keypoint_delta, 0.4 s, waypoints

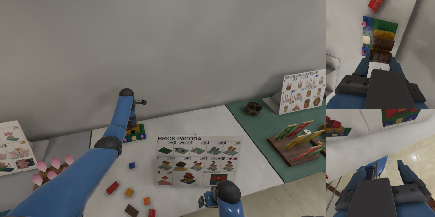R 221 774 122, 0 100 0, 100 0 -3, 94. L -192 730 572, 0 100 0, -25 0 97, 56. Base. Camera 846, 0 73 68, 100 0 0

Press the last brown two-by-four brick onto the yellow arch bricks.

R500500500 L499507500502499491497499510 B500500500
